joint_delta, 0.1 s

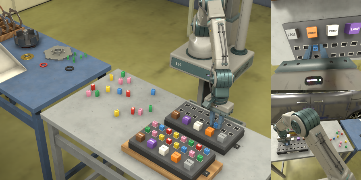R joints -32 44 8 86 -7 51 44, 526 349 59, -1 0 -100, -4 -100 0, 26. Torso joints 426. Camera 1736 889 1107, -64 -51 -57, -62 78 0

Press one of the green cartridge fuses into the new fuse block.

hold
